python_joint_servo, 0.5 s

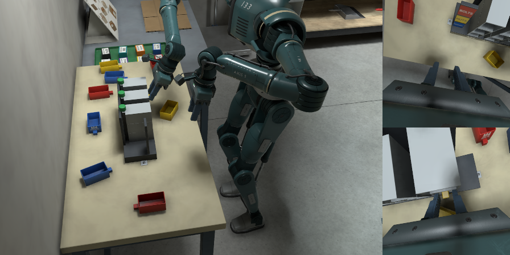R joints 92 -2 -111 88 -118 71 99, 488 83 975, 49 1 -87, 1 -100 0, 30. L joints 103 88 -97 130 84 -83 -137, 367 350 1080, 25 1 -97, -1 -100 -1, 36. Torso joints 481. Base. Camera 545 1293 1875, -13 -73 -67, -98 18 0
right.servo_j([1.605, -0.034, -1.929, 1.529, -2.066, 1.242, 1.725])
right.gripper.move(0.030)
left.servo_j([1.793, 1.531, -1.701, 2.277, 1.460, -1.451, -2.398])
left.gripper.move(0.036)
torso.move(0.481)
base.move(0.000, 0.000, 0.000)

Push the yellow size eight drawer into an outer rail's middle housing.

right.servo_j([1.677, 0.081, -1.943, 1.747, -2.068, 1.274, 1.820])
right.gripper.move(0.038)
left.servo_j([1.794, 1.404, -1.683, 2.315, 1.453, -1.479, -2.183])
left.gripper.move(0.070)
torso.move(0.478)
